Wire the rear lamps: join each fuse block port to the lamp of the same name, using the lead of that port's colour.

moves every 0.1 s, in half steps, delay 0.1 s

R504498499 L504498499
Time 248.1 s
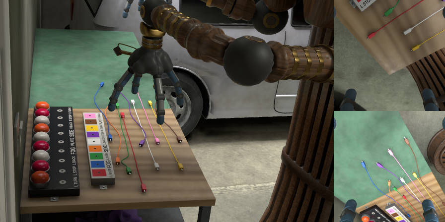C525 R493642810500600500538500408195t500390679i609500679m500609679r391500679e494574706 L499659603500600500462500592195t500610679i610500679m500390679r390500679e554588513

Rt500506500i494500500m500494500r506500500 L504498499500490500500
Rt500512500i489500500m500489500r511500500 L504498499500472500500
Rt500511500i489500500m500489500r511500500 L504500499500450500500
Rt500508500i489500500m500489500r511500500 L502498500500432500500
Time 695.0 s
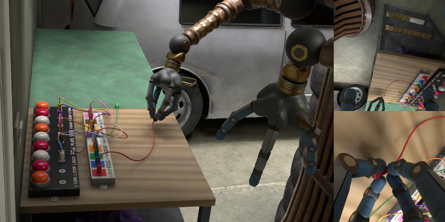C525 R508709687476583449411461478009t500479678i510498678m498508679r479501678e598609785 L571642512491598519465515407195t500610679i610500679m500390679r390500679e669571451

R499536515502502500500
R500524502
R502518500r502498499
R502514500e496506499
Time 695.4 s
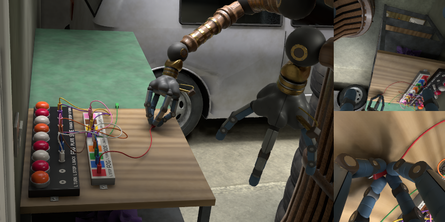C525 R508716689476583450410461478008t500479678i509497678m497508679r479501678e598613784 L571643512491598519465515407195t500610679i610500679m500390679r390500679e669571451

R502510500e496504499
Re496502499
hold
hold
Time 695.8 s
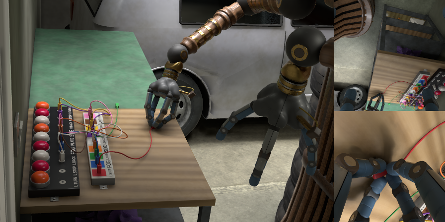C525 R508717689476583450411461479008t500480678i509497678m498507678r479501678e598613784 L571643512491598519465515407195t500610679i610500679m500390679r390500679e669571451

R501502498t500501500i498501499m501498499r501499500
R503500495498502500500t500499500i499500500m499500500r500500501
R503500495i501500500m500501500r499500500
R501500496t500498500i502501500m501502500r498500499
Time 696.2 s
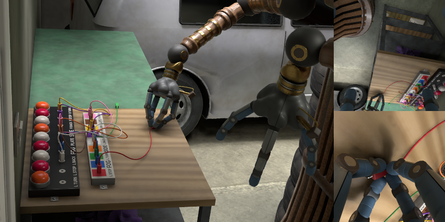C525 R508717689475583450410460480010t500479678i510497679m497508679r478501679e598614784 L571643512491598519465515407195t500610679i610500679m500390679r390500679e669571451

R499496494t500498500i503501500m500503500r498500499
R499494494t500497500i503501500m500503500r497500500
R499492496t500491500i513501500m501513500r491499500
R499490496t500486500i521502500m502523500r486499500
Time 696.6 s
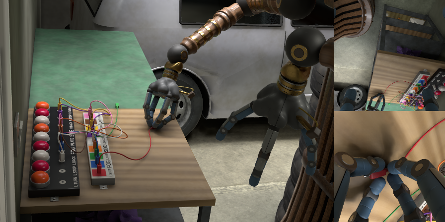C525 R507716688475583450410461480018t500474678i515498678m498513678r474501678e597614784 L571643512491598519465515407195t500610679i610500679m500390679r390500679e669571451

R501486496t500490501r489499501
R501484496t500496501r495499501
Rt500501501i505501501m501506501r501500501
Rt500502500
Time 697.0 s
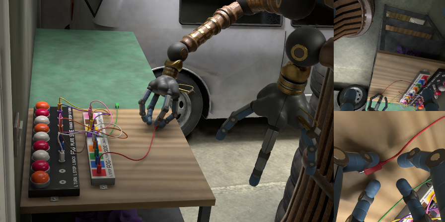C525 R507713687475583450410461480048t500465679i533499679m499533678r464500679e597613784 L571642512491598519465515407195t500610679i610500679m500390679r390500679e669571451

Rr502500500
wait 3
R502498500
hold
hold
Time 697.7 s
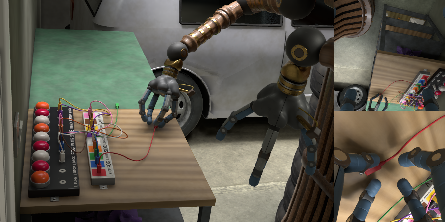C525 R507713687475583450410461480047t500466679i533500679m500533679r466500679e597613784 L571643512491598519465515407195t500610679i610500679m500390679r390500679e669571451

R500494500504492499500
R500488500508484498500
R500482498511478495500
R499478496515472492500e428444493
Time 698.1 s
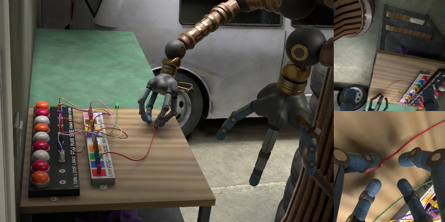C525 R507712687480585451412462471047t500466679i533500679m500533679r466500679e593610784 L571642512491598519465515407195t500610679i610500679m500390679r390500679e669571451

R499476494517468492500
R497476495517468492500
R499476494516468490500
R498476492517468492500
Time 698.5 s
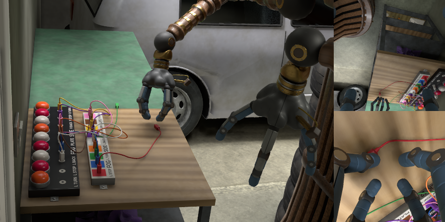C525 R507707686498592460421474445047t500466679i533500679m500533679r466500679e575597780 L570643512491598519465515407195t500610679i610500679m500390679r390500679e669571451

R495476489517468492500
R495478489517468492500
R494482485517468492500e425464460
R495484481515468492500e423472453
